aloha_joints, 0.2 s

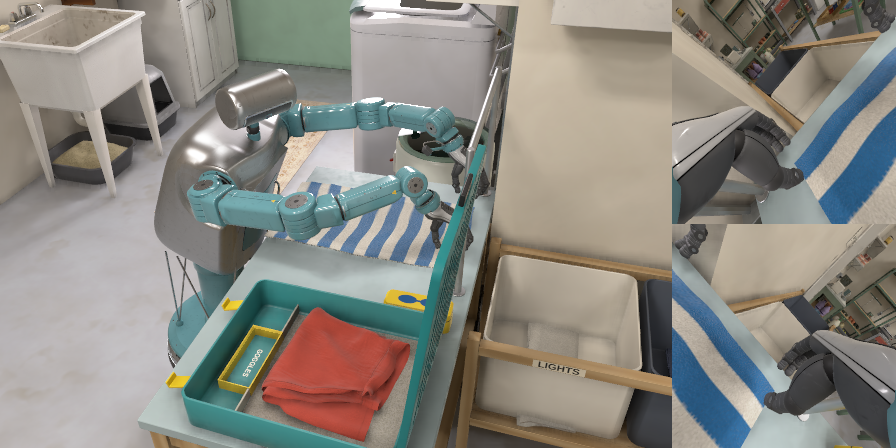R joints 121 17 -85 53 76 -67 28, 788 -132 868, 0 0 -100, 98 18 0, 40, tips 15 19 124, 21 74 125, 4 74 125. L joints 119 17 -79 52 71 -70 26, 789 139 868, 0 0 -100, -98 18 0, 40, tips 15 -20 125, 21 -74 125, 4 -74 125. Torso joints 69. Base. Camera 980 -1494 1893, -28 77 -57, 95 32 -4
[2.076, 0.305, -1.384, 0.914, 1.245, -1.223, 0.452, 0.41, 0.015, -0.020, 0.125, 0.021, -0.074, 0.125, 0.004, -0.074, 0.125, 2.120, 0.303, -1.490, 0.926, 1.321, -1.178, 0.486, 0.41, 0.015, 0.019, 0.124, 0.021, 0.074, 0.125, 0.004, 0.074, 0.125, 0.069, 0.000, 0.000, 0.000]

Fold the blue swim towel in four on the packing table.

[2.067, 0.301, -1.386, 0.910, 1.240, -1.214, 0.452, 0.40, 0.015, -0.022, 0.125, 0.021, -0.073, 0.125, 0.004, -0.073, 0.125, 2.114, 0.288, -1.488, 0.894, 1.326, -1.177, 0.469, 0.41, 0.015, 0.020, 0.124, 0.021, 0.073, 0.125, 0.004, 0.074, 0.125, 0.069, 0.000, 0.000, 0.000]
